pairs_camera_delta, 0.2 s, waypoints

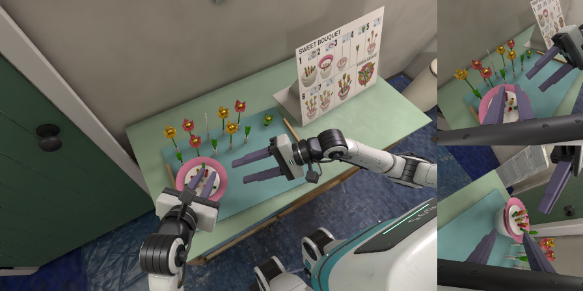R 70 79 686, -84 32 44, -52 -72 -46, 61. L -31 81 614, 25 -40 88, 96 24 -16, 22. Camera 765, -2 -47 -88

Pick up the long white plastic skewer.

R: position x=+0 y=-1 z=-2 rotation rx=-7.2 ry=+3.1 rz=+4.2 | L: position x=+17 y=-25 z=+8 rotation rx=-0.3 ry=-3.5 rz=-7.8
